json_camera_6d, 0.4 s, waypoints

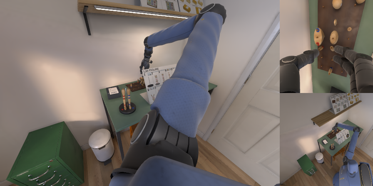R 35 -213 1051, -17 66 73, 46 71 -53, 40, tips 0 -32 176, 15 31 178, -15 31 178. Base. Head -72 32. Camera 519, 0 -84 -54
{"arm": {"position": [0.035, -0.213, 1.051], "rotation": [0.868, -0.248, 0.430, 0.465, 0.711, -0.528], "gripper": 0.040, "thumb": [0.000, -0.032, 0.176], "index": [0.015, 0.031, 0.178], "middle": [-0.015, 0.031, 0.178]}, "base": [0.000, 0.000, 0.000], "head": [-1.253, 0.558]}

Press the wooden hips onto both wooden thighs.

{"arm": {"position": [0.061, -0.198, 1.079], "rotation": [0.869, -0.263, 0.419, 0.464, 0.728, -0.505], "gripper": 0.040, "thumb": [0.000, -0.032, 0.176], "index": [0.015, 0.031, 0.178], "middle": [-0.015, 0.031, 0.178]}, "base": [-0.001, 0.000, 0.000], "head": [-1.246, 0.558]}
